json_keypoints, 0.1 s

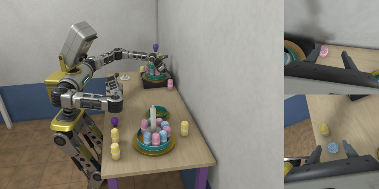R 240 196 947, -8 63 -77, 99 12 0, 68. L 614 512 956, 64 8 -76, 14 -99 0, 68. Base. Camera 651 -1176 1707, -14 86 -48, 99 14 -5
{"right": {"points": [249.1, 119.6, 1039.0, 196.5, 190.5, 946.6, 283.6, 201.0, 946.7]}, "left": {"points": [537.6, 501.8, 1047.6, 620.3, 468.3, 956.1, 608.3, 555.5, 955.7]}, "base": [0.0, 0.0, 0.000]}

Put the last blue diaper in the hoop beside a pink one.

{"right": {"points": [247.0, 124.4, 1025.8, 193.1, 194.4, 933.5, 280.0, 206.7, 933.8]}, "left": {"points": [543.3, 528.1, 1037.4, 626.2, 495.3, 945.9, 614.0, 582.5, 945.8]}}
